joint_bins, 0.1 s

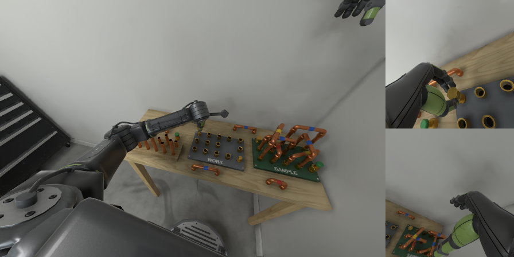R joints 129 26 -82 60 -94 99 -144, 552 -182 522, 0 0 -100, 100 -4 0, 96, tips 15 -12 123, 21 106 124, 4 106 125, -13 107 122, -28 104 102. L joints 56 28 -61 98 25 -94 73, 554 139 58, 0 0 -100, -94 -34 0, 19, tips 15 -29 124, 24 -64 125, 6 -62 125, -10 -42 56, -22 -42 51. Torso joints 457. Base. Camera 100 24 559, 64 22 -74, 32 -95 0

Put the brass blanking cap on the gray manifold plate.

128 128 128 128 128 128 128 255 128 128 128 128 128 128 128 128 128 128 128 128 128 128 128 128 128 128 128 128 128 128 12 128 128 128 128 128 128 128 128 128 128 128 128 128 128 128 128 128 128 128
